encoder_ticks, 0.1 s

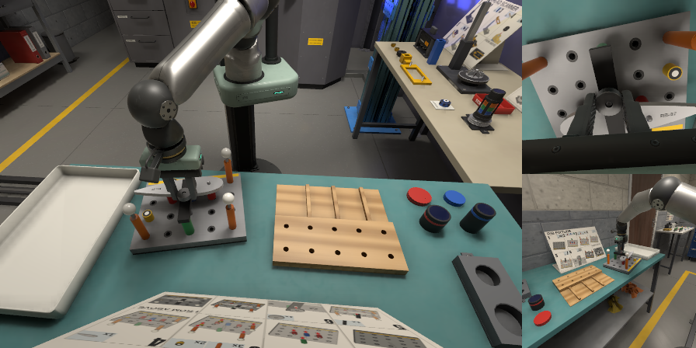R joints 0 60 -50 69 45 70 145, 627 -276 102, 0 0 -100, -25 -97 0, 31. Torso joints 505. Base. Camera 1044 -209 538, -69 19 -70, 27 96 -1
2047,2734,1475,2833,2565,2847,3695,31,505,0,0,2048

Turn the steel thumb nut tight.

2047,2736,1474,2833,2567,2847,3706,50,505,0,0,2048
